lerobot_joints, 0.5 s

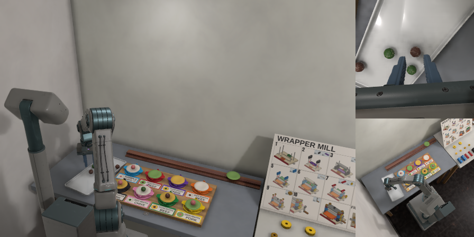R joints -29 21 17 107 -8 53 19, 403 314 68, 0 -1 -100, -50 86 -1, 31. Torso joints 480. Base. Camera -743 -559 1071, 84 29 -46, 34 -94 3
{"j1.pos": -28.6, "j2.pos": 20.8, "j3.pos": 17.0, "j4.pos": 107.5, "j5.pos": -7.8, "j6.pos": 53.2, "j7.pos": 19.2, "grip.pos": 28, "t1.pos": 480.5, "forward.pos": 0.0, "left.pos": 0.0, "turn_left.pos": 0.0}

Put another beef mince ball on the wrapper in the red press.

{"j1.pos": -28.8, "j2.pos": 21.1, "j3.pos": 17.0, "j4.pos": 107.6, "j5.pos": -7.9, "j6.pos": 52.5, "j7.pos": 19.4, "grip.pos": 28, "t1.pos": 480.5, "forward.pos": 0.0, "left.pos": 0.0, "turn_left.pos": 0.0}
